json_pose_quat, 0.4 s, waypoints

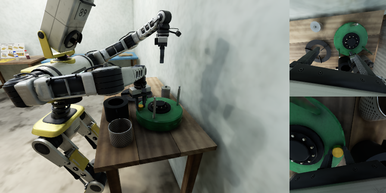R 392 73 893, 0 0 -100, -82 -57 0, 32. L 501 221 1136, 0 0 -100, 0 -100 0, 110. Base. Camera 504 -573 1290, -12 88 -45, 99 13 -1
{"right": {"position": [0.392, 0.073, 0.893], "rotation": [0.000, -0.886, 0.464, -0.001], "gripper": 0.032}, "left": {"position": [0.501, 0.221, 1.136], "rotation": [0.000, -1.000, 0.000, -0.001], "gripper": 0.110}, "base": [0.000, 0.000, 0.000]}

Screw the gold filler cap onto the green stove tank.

{"right": {"position": [0.392, 0.073, 0.891], "rotation": [0.000, -0.767, 0.642, 0.000], "gripper": 0.045}}
